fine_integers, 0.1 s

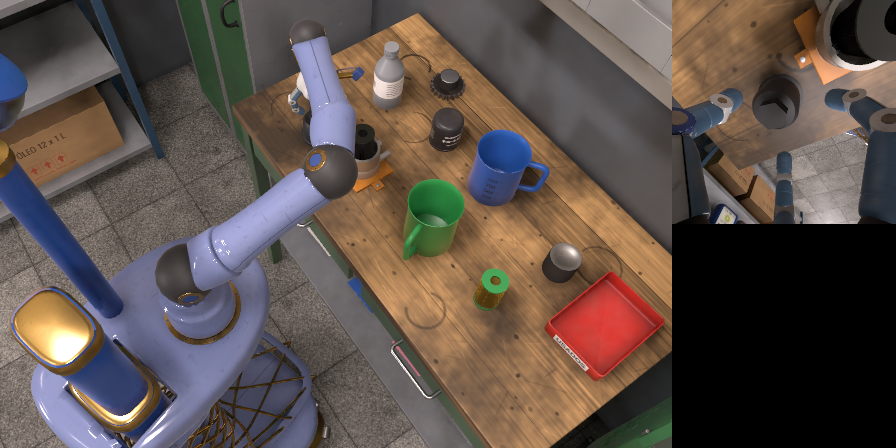R 578 103 1017, 16 1 -99, -96 -22 -16, 86, tips 0 -51 147, 44 26 146, -44 26 146. Base. Camera -153 -541 2178, 38 32 -87, 63 -77 0
57804,10254,101733,-23708,18896,-1851,8627,0,-5125,14671,4391,2564,14625,-4427,2592,14627,0,0,0

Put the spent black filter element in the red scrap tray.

57153,7847,102681,-22330,18658,-3259,8647,0,-5146,14671,4436,2544,14621,-4409,2545,14625,-1,-13,2
